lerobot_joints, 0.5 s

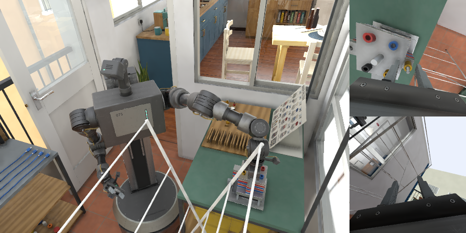R joints -33 -4 0 108 -21 47 116, 344 -174 785, 81 19 55, -31 -67 68, 50. L joints 117 2 132 64 63 43 78, 633 426 941, 0 0 -100, 80 -59 0, 42. Torso joints 624. Base. Camera 1220 -90 1862, -77 23 -59, 33 94 -6
{"right_j1.pos": -33.3, "right_j2.pos": -3.6, "right_j3.pos": 0.0, "right_j4.pos": 108.5, "right_j5.pos": -21.1, "right_j6.pos": 47.0, "right_j7.pos": 115.7, "right_grip.pos": 46, "left_j1.pos": 117.3, "left_j2.pos": 2.3, "left_j3.pos": 131.9, "left_j4.pos": 63.6, "left_j5.pos": 62.7, "left_j6.pos": 43.0, "left_j7.pos": 77.6, "left_grip.pos": 38, "t1.pos": 624.2, "forward.pos": 0.0, "left.pos": 0.0, "turn_left.pos": 0.0}

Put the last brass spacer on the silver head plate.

{"right_j1.pos": -33.4, "right_j2.pos": -3.6, "right_j3.pos": 0.0, "right_j4.pos": 108.5, "right_j5.pos": -21.1, "right_j6.pos": 47.0, "right_j7.pos": 115.7, "right_grip.pos": 46, "left_j1.pos": 120.9, "left_j2.pos": 3.2, "left_j3.pos": 132.8, "left_j4.pos": 62.2, "left_j5.pos": 64.5, "left_j6.pos": 47.3, "left_j7.pos": 79.4, "left_grip.pos": 38, "t1.pos": 624.2, "forward.pos": 0.3, "left.pos": 0.0, "turn_left.pos": 0.0}
